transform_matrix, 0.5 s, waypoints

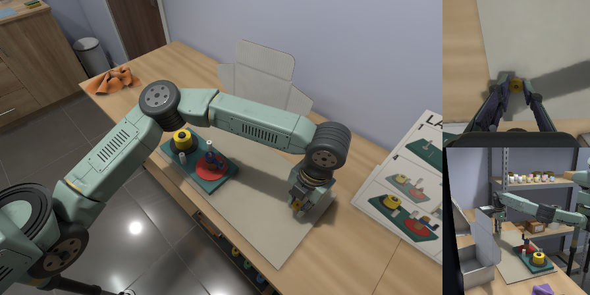R 630 -397 51, 0 0 -100, 28 96 0, 26. Base. Camera 302 -387 629, 51 37 -77, 54 -84 -4
matrix: -0.960 0.279 -0.001 0.630 0.279 0.960 0.001 -0.397 0.001 0.001 -1.000 0.051; gripper: 0.026
base: 0.000 0.000 0.000

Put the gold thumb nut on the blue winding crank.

matrix: -0.980 -0.198 -0.001 0.624 -0.198 0.980 -0.001 -0.305 0.001 -0.001 -1.000 0.117; gripper: 0.000
